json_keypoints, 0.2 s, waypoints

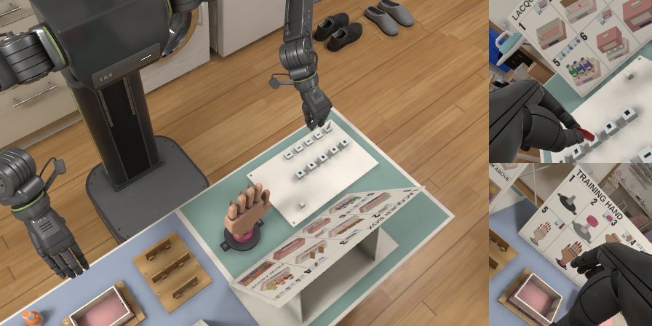R 480 -339 1045, 0 0 -100, 100 0 0, 81, tips 13 -10 103, 18 89 104, 3 90 105, -11 90 102, -24 88 86. L 502 315 948, 4 0 -100, -100 -1 -4, 0, tips 12 -34 105, 14 -45 106, 5 -37 58, -8 -34 51, -18 -33 47. Base. Camera 921 -295 1880, -39 36 -85, 62 78 4
{"right": {"points": [480.4, -338.9, 1164.9, 429.8, -339.1, 1045.0, 530.4, -339.1, 1044.7], "thumb": [12.6, -10.4, 103.3], "index": [17.8, 89.0, 104.3], "middle": [3.3, 89.6, 105.3], "ring": [-10.5, 89.9, 102.2], "little": [-23.7, 87.8, 85.8]}, "left": {"points": [497.2, 314.2, 1068.3, 492.2, 314.6, 948.0, 512.2, 314.9, 948.9], "thumb": [12.3, -34.1, 104.9], "index": [13.7, -44.5, 105.9], "middle": [5.3, -37.0, 57.6], "ring": [-8.0, -34.1, 51.4], "little": [-17.8, -33.2, 46.5]}, "base": [0.0, 0.0, 0.000]}

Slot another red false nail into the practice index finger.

{"right": {"points": [480.3, -339.1, 1165.0, 429.6, -339.1, 1045.2, 530.2, -339.1, 1044.8]}, "left": {"points": [506.6, 260.8, 1101.8, 504.8, 260.7, 981.4, 524.7, 261.2, 982.7], "thumb": [13.5, -40.5, 103.1], "index": [14.7, -38.0, 103.8], "middle": [5.3, -37.0, 58.3], "ring": [-8.1, -33.4, 52.0], "little": [-17.6, -33.1, 47.0]}}
